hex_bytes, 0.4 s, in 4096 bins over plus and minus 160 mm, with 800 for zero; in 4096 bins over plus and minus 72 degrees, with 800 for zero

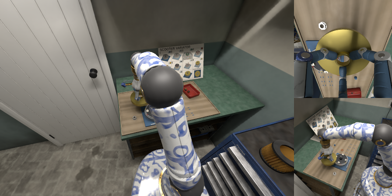R -42 514 498, 0 100 1, 29 -1 96, 32, tips 0 -23 132, 21 12 132, -22 12 132. Base. Head -8 47. Camera 644, 0 73 69, 100 0 0

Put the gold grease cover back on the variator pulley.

3FA7057F2800800800E12800800800800800800800800800800800800800800
